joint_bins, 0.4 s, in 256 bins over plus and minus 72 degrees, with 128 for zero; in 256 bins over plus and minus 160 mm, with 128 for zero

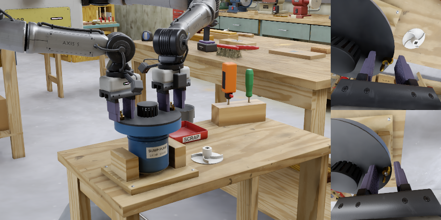R joints 79 5 -96 77 81 -81 66, 530 59 187, 0 0 -100, 13 -99 0, 33. L joints 82 42 -101 99 81 -75 -115, 528 213 188, 1 0 -100, -12 99 0, 42. Torso joints 396. Base. Camera 1582 -454 526, -82 50 -27, 53 85 -2

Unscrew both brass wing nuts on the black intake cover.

128 128 127 128 128 128 104 1 127 128 130 128 127 126 152 0 128 128 128 128
